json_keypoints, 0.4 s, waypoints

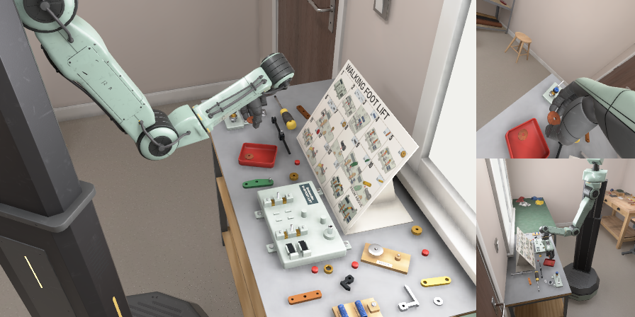R 508 -236 130, 3 2 -100, 72 69 3, 29, tips 20 32 148, 31 79 150, 8 81 150, -13 50 71. Base. Camera -578 -664 965, 70 31 -65, 37 -93 -5
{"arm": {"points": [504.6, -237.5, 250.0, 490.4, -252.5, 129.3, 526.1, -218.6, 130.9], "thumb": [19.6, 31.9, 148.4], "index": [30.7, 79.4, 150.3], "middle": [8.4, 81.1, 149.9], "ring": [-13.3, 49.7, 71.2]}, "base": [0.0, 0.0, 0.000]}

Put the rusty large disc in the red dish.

{"arm": {"points": [475.8, -266.0, 210.3, 466.4, -277.1, 89.9, 489.3, -250.3, 90.8], "thumb": [19.6, 35.9, 147.4], "index": [30.2, 76.2, 149.7], "middle": [8.3, 78.9, 149.7], "ring": [-13.2, 49.7, 71.1]}, "base": [-0.1, 0.0, 0.000]}
